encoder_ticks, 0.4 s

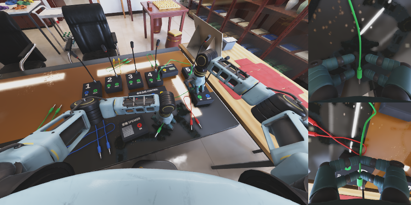R joints 67 36 -67 78 70 -94 5, 555 -217 91, 1 0 -100, 85 53 0, 0, tips 19 -5 110, 19 8 110, -19 8 109, -19 -7 109. L joints 58 11 -85 97 58 -93 145, 364 -42 15, 0 0 -100, -49 -87 0, 19, tips 19 18 108, 19 -17 107, -19 -18 107, -19 17 108. Torso joints 652. Base. Head 2 56. Camera 125 1 580, 56 2 -83, 3 -100 0
2810,2460,1289,2932,2841,975,2106,0,19,-5,110,19,8,110,-19,8,109,-19,-7,109,2709,2168,1085,3149,2712,995,3697,19,19,18,108,19,-17,107,-19,-18,107,-19,17,108,652,0,0,2048,2071,2681

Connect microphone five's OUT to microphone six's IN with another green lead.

2811,2460,1289,2932,2841,974,2106,0,19,0,107,19,1,105,-19,4,106,-19,-3,106,2698,2167,1058,3124,2698,1032,3691,14,19,15,107,19,-13,106,-19,-13,106,-19,13,107,652,0,0,2048,2071,2681
